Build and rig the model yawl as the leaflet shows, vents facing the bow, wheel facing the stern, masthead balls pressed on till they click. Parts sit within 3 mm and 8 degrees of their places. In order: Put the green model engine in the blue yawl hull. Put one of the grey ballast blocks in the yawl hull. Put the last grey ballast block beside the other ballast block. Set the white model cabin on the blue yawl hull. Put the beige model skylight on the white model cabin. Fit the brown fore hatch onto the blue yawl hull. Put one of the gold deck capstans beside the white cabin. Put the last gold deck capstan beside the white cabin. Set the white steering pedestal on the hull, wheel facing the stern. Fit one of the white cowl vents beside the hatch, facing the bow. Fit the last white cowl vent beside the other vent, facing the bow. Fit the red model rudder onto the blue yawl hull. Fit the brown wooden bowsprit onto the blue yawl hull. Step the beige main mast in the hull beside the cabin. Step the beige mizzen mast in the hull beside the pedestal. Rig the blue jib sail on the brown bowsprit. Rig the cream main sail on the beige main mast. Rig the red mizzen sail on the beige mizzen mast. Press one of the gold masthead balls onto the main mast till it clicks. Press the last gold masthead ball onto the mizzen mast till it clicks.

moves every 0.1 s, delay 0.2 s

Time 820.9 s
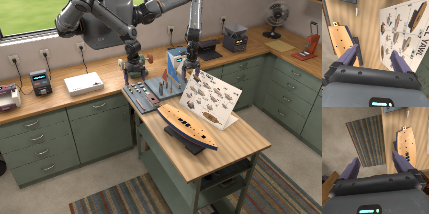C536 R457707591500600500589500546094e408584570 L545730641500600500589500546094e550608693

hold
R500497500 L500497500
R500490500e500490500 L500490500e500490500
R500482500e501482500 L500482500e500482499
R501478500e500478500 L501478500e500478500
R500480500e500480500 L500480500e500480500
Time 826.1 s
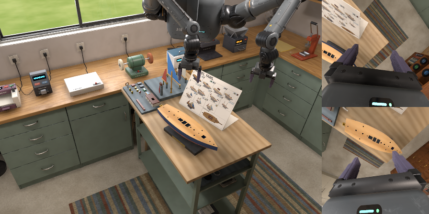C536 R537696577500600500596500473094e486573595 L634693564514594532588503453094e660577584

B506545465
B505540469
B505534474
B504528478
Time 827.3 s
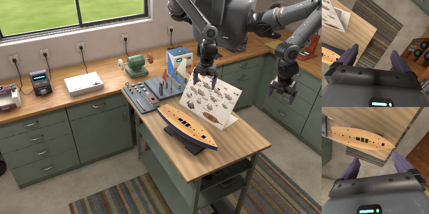C536 R555696563500600500589500454094e508573591 L647693531520594529577503436094e677577546

hold
R501500500500501499500
R503500501501503497500
R505501502501504496500
R508501503502506494500
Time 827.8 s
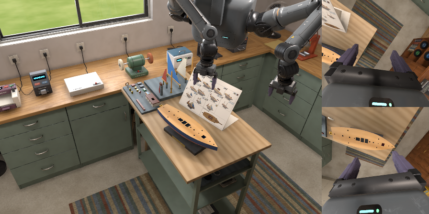C536 R555696563501600500589500453094e508573591 L647693531520594528577503436094e677577546

R510501504503509492500
R511500504503511490500
R512499504504512489500
R513499503505514487500
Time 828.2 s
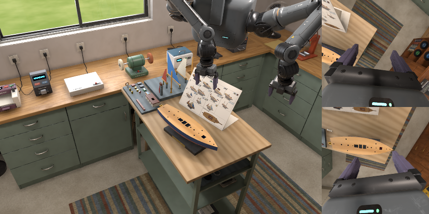C536 R558696564512599503582492443094e502575591 L647693531520594528577503436094e677577546

R514498503506517486500
R513497503508519485500
R513496502509520484500
R511495501510522483500
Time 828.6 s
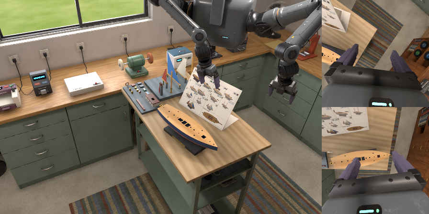C536 R564696566532595505564483425094e490582591 L647693531520594528577503436094e677577546

R509493499512523482500e458536512
R506493497513525482500
R502493496515527481500
R498493495517528481500
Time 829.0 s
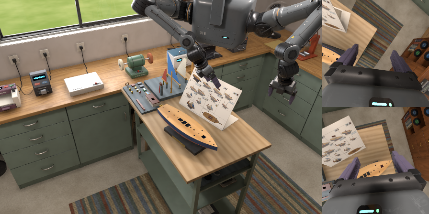C536 R569693566555584505534483408094e473596595 L647693531520594528577503436094e677577546

R493495493518529481500
R487496492519530480500e464544537
R481499492521530480500e467544541
R475502492522530480500e473541545
